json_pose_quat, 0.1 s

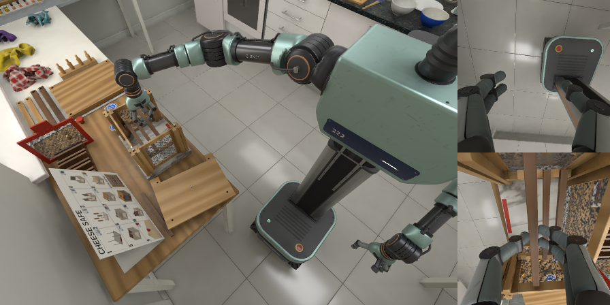R 383 -718 1002, 5 -1 -100, 99 -12 5, 11, tips 0 -14 145, 12 14 146, -12 13 146. L 111 289 711, 0 0 -100, 0 -100 0, 90, tips 0 54 145, 12 -53 147, -12 -53 147. Base. Camera 566 -41 1734, -36 -36 -86, -69 72 -2
{"right": {"position": [0.383, -0.718, 1.002], "rotation": [0.019, 0.748, 0.664, 0.014], "gripper": 0.011, "thumb": [0.000, -0.014, 0.145], "index": [0.012, 0.014, 0.146], "middle": [-0.012, 0.013, 0.146]}, "left": {"position": [0.111, 0.289, 0.711], "rotation": [0.001, -1.000, -0.001, -0.001], "gripper": 0.090, "thumb": [0.000, 0.054, 0.145], "index": [0.012, -0.053, 0.147], "middle": [-0.012, -0.053, 0.147]}, "base": [0.000, 0.000, 0.000]}

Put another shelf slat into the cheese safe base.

{"right": {"position": [0.383, -0.718, 0.980], "rotation": [0.020, 0.748, 0.663, 0.013], "gripper": 0.000, "thumb": [0.000, -0.006, 0.142], "index": [0.012, 0.007, 0.144], "middle": [-0.012, 0.007, 0.144]}, "left": {"rotation": [0.001, -1.000, -0.001, 0.000], "thumb": [0.000, 0.054, 0.146]}}
